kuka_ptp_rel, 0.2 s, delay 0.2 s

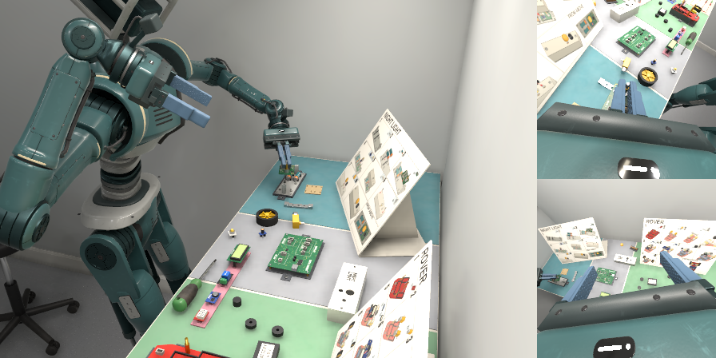R joints -22 75 89 133 -79 95 23, 307 -383 486, 83 13 -55, 17 -98 2, 110. L joints 45 71 -69 109 -52 38 -74, 422 185 127, 22 -82 -53, -97 -26 0, 6. Torso joints 482. Base. Camera 487 -1135 732, -8 89 -45, 100 9 -1

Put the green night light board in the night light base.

R: PTP_REL {A1 0.05, A2 -0.06, A3 0.07, A4 0.02, A5 0.06, A6 0.07, A7 -0.02}
L: PTP_REL {A1 -1.19, A2 -2.79, A3 0.22, A4 -7.40, A5 1.17, A6 6.73, A7 -7.28}
L: GRIP(0.0)
